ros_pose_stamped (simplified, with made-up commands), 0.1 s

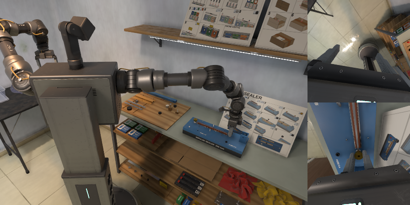R 98 -829 85, 0 0 -100, 86 -51 0, 24. L 534 380 359, 0 0 -100, 0 -100 0, 110. Base. Camera -819 -331 864, 86 -2 -52, -3 -100 -1
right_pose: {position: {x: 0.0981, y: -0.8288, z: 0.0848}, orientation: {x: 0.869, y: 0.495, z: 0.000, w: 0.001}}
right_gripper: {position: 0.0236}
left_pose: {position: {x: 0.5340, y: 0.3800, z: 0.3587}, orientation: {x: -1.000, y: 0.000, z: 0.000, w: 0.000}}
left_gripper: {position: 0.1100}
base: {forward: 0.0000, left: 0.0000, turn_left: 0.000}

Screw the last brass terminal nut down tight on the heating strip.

right_pose: {position: {x: 0.0976, y: -0.8298, z: 0.0855}, orientation: {x: 0.962, y: 0.274, z: 0.000, w: 0.001}}
right_gripper: {position: 0.0187}
left_pose: {position: {x: 0.5340, y: 0.3804, z: 0.3585}, orientation: {x: -1.000, y: 0.000, z: 0.000, w: 0.000}}
